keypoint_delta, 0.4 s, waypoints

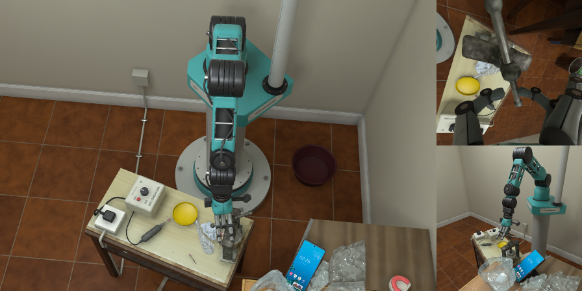R 43 1605 660, 1 96 -26, 17 -26 -95, 18, tips 0 -14 108, 19 86 108, 0 18 110, -19 82 112. Camera 2391, 2 86 51, 100 -2 0

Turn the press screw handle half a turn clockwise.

R510502533529496487472504513t500503499i500499501m500497498r500504496
